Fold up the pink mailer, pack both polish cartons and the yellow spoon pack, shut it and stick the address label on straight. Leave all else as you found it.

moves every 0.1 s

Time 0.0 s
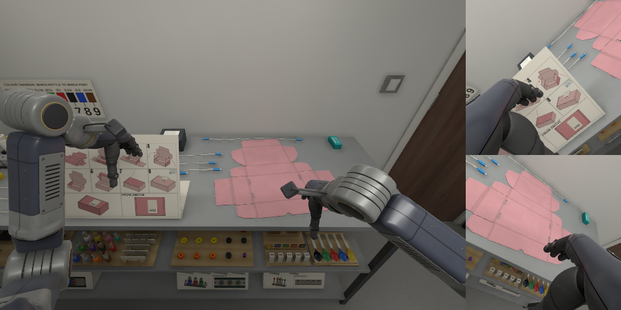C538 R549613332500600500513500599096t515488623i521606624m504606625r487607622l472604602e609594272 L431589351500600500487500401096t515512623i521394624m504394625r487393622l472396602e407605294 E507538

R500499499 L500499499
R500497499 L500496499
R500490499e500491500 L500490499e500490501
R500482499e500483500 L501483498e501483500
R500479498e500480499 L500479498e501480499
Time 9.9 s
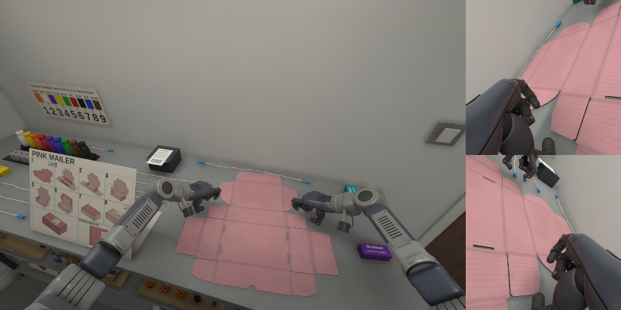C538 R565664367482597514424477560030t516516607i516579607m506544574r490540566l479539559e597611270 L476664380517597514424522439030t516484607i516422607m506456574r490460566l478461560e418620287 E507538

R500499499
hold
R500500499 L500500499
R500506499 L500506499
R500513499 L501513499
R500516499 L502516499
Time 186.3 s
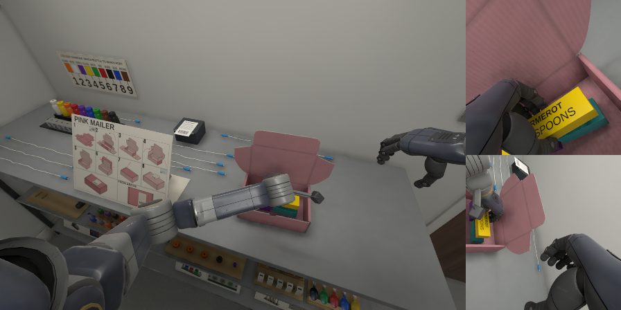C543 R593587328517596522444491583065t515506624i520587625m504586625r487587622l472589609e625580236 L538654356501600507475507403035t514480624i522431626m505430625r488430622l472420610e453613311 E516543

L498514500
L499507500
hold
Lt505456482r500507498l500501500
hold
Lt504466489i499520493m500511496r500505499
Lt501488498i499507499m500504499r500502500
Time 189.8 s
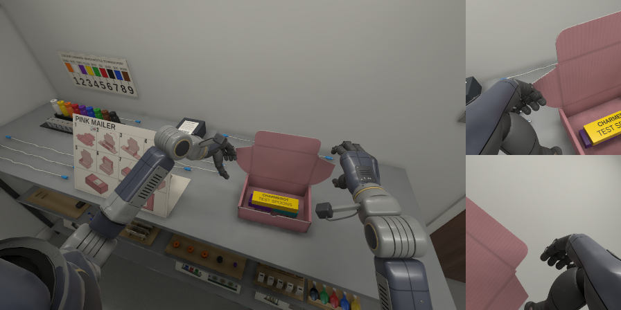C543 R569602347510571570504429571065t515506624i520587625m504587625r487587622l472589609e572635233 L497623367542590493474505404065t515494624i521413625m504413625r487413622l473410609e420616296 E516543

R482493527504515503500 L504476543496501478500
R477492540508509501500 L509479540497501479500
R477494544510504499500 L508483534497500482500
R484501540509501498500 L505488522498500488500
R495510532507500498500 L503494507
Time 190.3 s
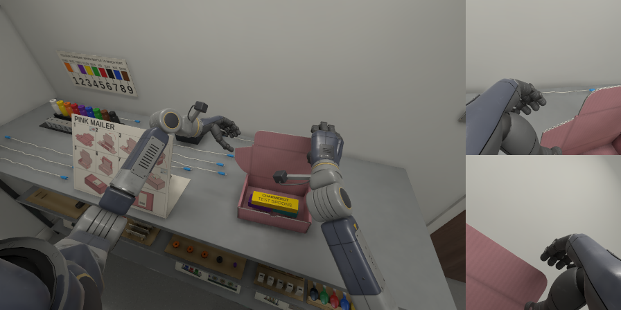C543 R558601368520561577515421559065t515506624i520587625m504587625r487587622l472589609e572631250 L500612386570570486474507404065t515494624i521413625m504413625r487413622l473410609e424611304 E516543

R503511520
R504505507502500499500
hold
hold
hold
L500499499500500499500
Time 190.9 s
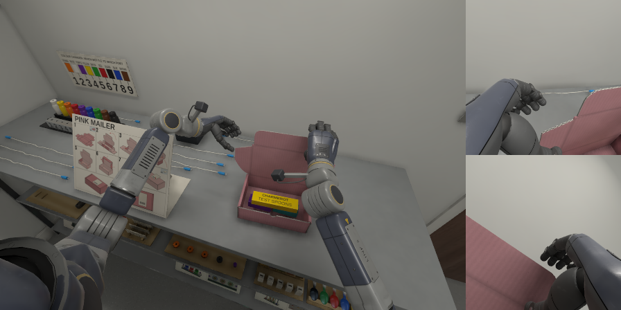C543 R559603373520559578514419557065t515506624i520587625m504587625r487587622l472589609e571630252 L500612386571570487475507403065t515494624i521413625m504413625r487413622l473410609e425611304 E516543

L500499499
R502499498 L500499499500500500500
hold
hold
hold
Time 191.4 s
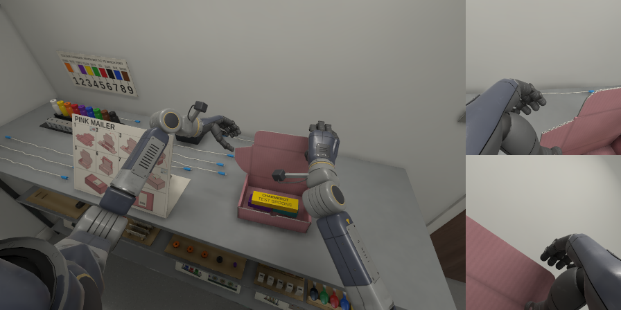C543 R559603372520559578514419557065t515506624i520587625m504587625r487587622l472589609e571630252 L500612387571569487475507403065t515494624i521413625m504413625r487413622l473410609e425611304 E516543

R501505500501500500500
R501511500502500500500
R501513499502500500500
R501513499502500499500
R501513500503500499500e498502495
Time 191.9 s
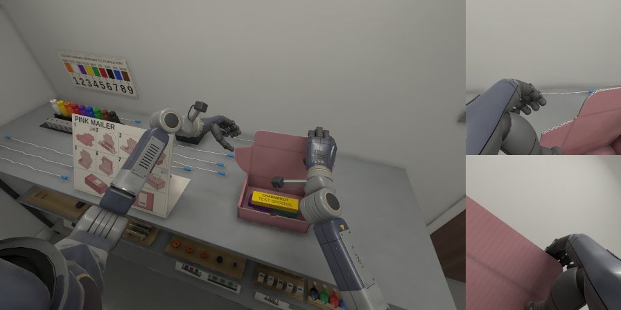C543 R560609373521556580514417554065t515506624i520587625m504587625r487587622l472589609e569632248 L500612387571569487475507403065t515494624i521413625m504413625r487413622l473410609e425611304 E516543

R501513499504500500500
R501509497508501499500
R500505495512501497500i501500500
R499505493514500496500i501499500e500503490
R498505492516500496500i501497500e509500493
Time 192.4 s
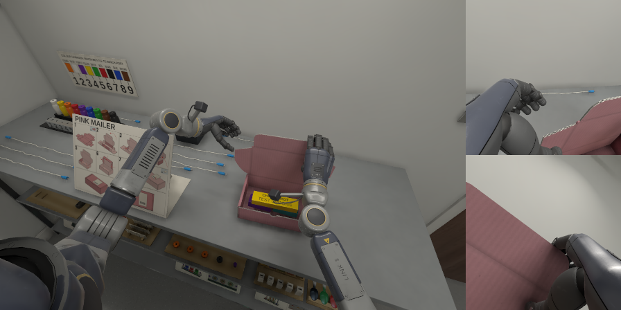C543 R560612372523541588511409539066t515507624i521590625m504587625r487587622l472589609e567634243 L500612387571569487475507403065t515494624i521413625m504413625r487413622l473410609e425612305 E516543

R499506493517500495500t501500500 L501500499
R499507494518500495500i500495501
R498508495518499495500
R498509495517499495500i499494501
R499510494512500497500i499493501
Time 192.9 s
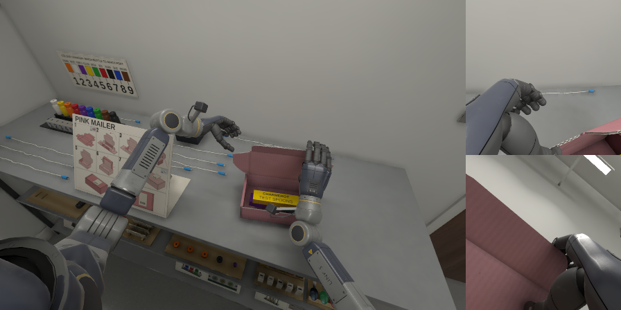C543 R559613369525509596502400508067t516507624i521591625m504587625r487587622l472589609e572633244 L500612387571569487475507403065t515494624i521413625m504413625r487413622l473410609e425612305 E516543

R499512493507500498500i500492501
R498515494504500498500i500491501
R499519495t499500500i500489501
R499520497
R500518499499501500500i501490500
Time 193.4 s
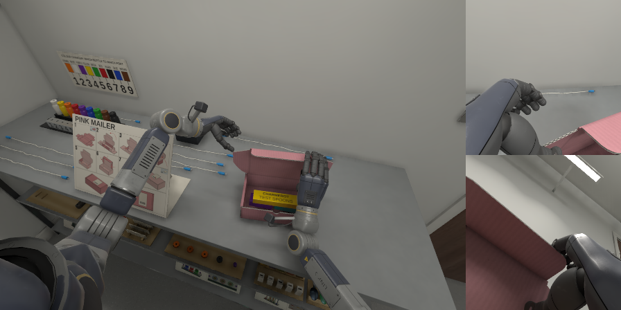C543 R558620365525502597501400501064t515507624i520585626m504587625r487587622l472589609e572633244 L500612387571569487475507403065t515494624i521413625m504413625r487413622l473410609e425612305 E516543

R499513497495501501500i501493500
R498509495490500502500
R498509493486500503500i501494500
R498511493483500503500
R499512495483500504500r500498500
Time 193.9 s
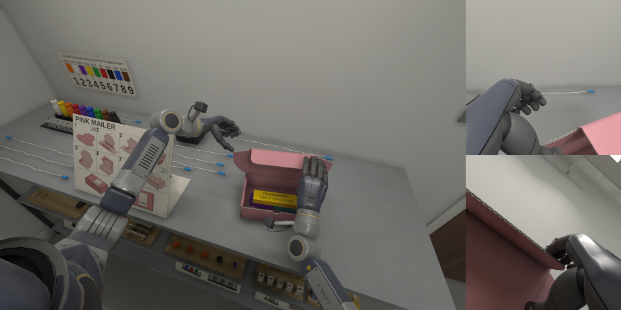C543 R557625363525523594506403522067t515507624i521589625m504590625r487589622l472589609e568636236 L500612387571569487475507403065t515494624i521413625m504413625r487413622l473410609e425612305 E516543

R499512498486500503500m501496500r500498500
R499510499491500502500
Ri500489500m501495500
Rm500493500
Ri499488500
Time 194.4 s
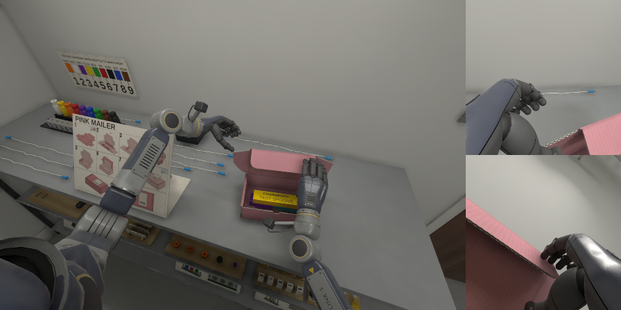C543 R557627362524532592509405531068t515507624i522589625m504591625r487587622l472589609e564636232 L500612387571569487475507404065t515494624i521413625m504413625r487413622l473410609e425612305 E516543

R499504501t500503500i499493501m500497500r500498500l500497500 Lt500496500i500503500m500502500r500502500l500503500
R500494500497499500500t500512500i500498500m500499500r500489500l500489500 Lt500487500i500512500m500511500r500511500l500512500
R501481499t501508500i500495500m500498500r500497500l500498500 Lt500496500i500502500m500502500r500506500l500506500
R504470499496500501500r500499500 Lt501483499i500508500m500504500r500506500l500505500
R508465499494500502500t500504500i500494500m500496500r500499500l500501500 Lt500497500m500505500r500504500l500504500
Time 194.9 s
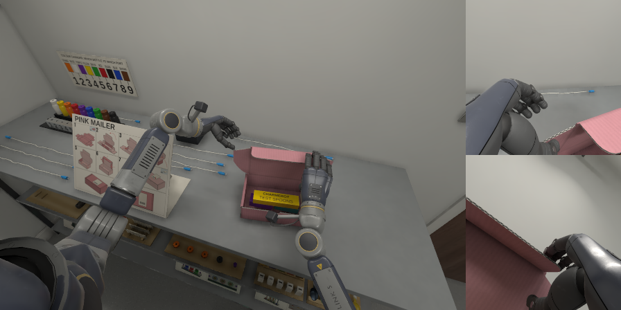C543 R558618362523538590510407536056t515515624i521584625m504589625r487583622l472585609e563637231 L500612387571569487475507403045t515481624i521421625m504419625r487421622l473419609e425611304 E516543

R511472499492499503500t500505500i500495500m500495500r500499500l500497500 Lt500497500i500505500m500505500r500505500
R513483501491498505500t500506500i500494500m500495500r500499500l500496500 Lt500502501i500503500m500505500
R514489503490498505500t500499500i500498500m500498500r500498500l500499500 L501500499t501487498i500507499m500502499
R515491504490498504500t499500500i500495500m500495500r500495500l500496500 Lt500500501i500501500m500502500
R515491504489497505500m500495500r500495500l500496500 Lt500502500
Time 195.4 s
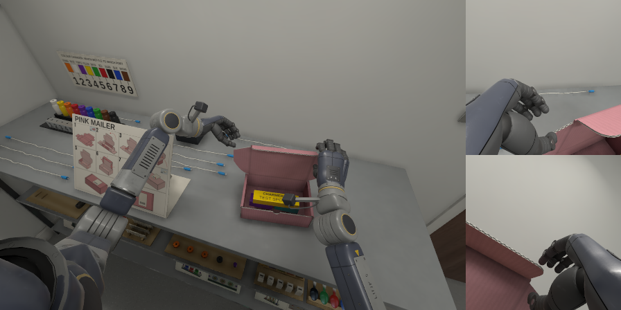C543 R565610363516555582516417553045t515519624i521577625m504582626r487579622l472579609e567636236 L500612387571569487475507403034t515476624i521428625m505426625r487425622l473423609e425612304 E516543

R518491504487496507500t500501500m500495500r500495500
R520491505485496507500m500495500 Lt500503500
R521489505482496508500t501509498i500495499m500497499e549473528
R520487504479496510500t502524494i500487497m500494498e551464532 L501499499
R512484498478499512500t500498500i500501500m500498500e540462534
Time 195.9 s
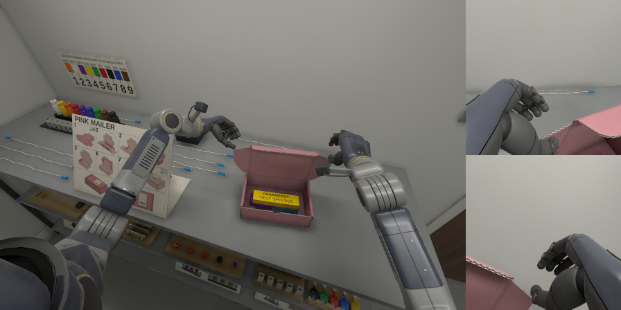C543 R575605365500580560523442578022t516534621i521567624m504574624r487575622l472577609e589623249 L501612387571569487475507403040t515481624i521426625m505426625r487425622l473423609e424612304 E516543

R498481490478502513500i500505501
R486480484478505512500
R479480479478507512500
R482484480480507514500 L499499499
R491492486483504517500
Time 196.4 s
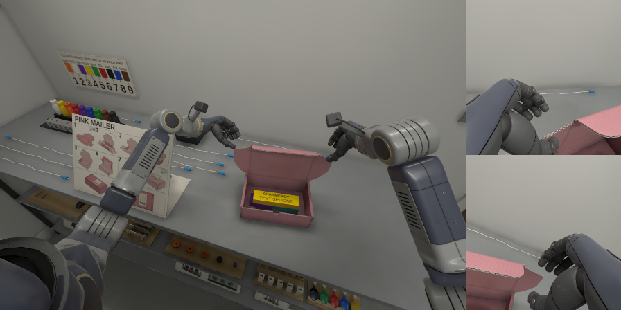C543 R567597356481595526541484590040t515519624i521574625m504574625r487575622l472577609e596607267 L501612387571569487475507403040t515481624i521426625m505426625r487425622l473423609e425612304 E516543

R504505496489499520500
R518517506498494522500
R529524513505491523500 L501499499
R534527518509490522500
R532527518510491518500
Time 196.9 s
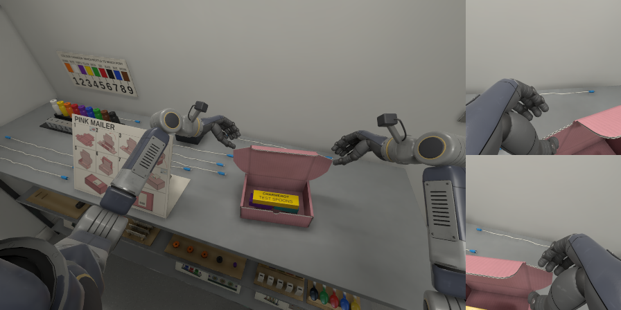C543 R576605360445581520532498595040t515519624i521574625m504574625r487575622l472577609e594613262 L500612387571569487475507403040t515481624i521426625m505426625r487425622l473423609e424611305 E516543

R526523515509493514500
R517515510507496510500
R507507503
hold
hold
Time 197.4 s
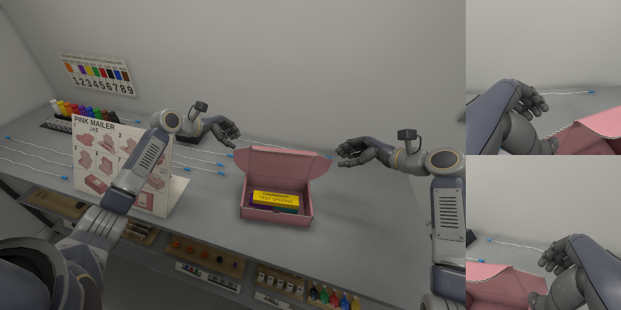C543 R583612365432569523525493597040t515519624i521574625m504574625r487575622l472577609e593615261 L500612387571569487475507403040t515481624i521426625m505426625r487425622l473423609e424611304 E516543

R500499499
hold
hold
R499500499
R499499499 L500499499
R499499499
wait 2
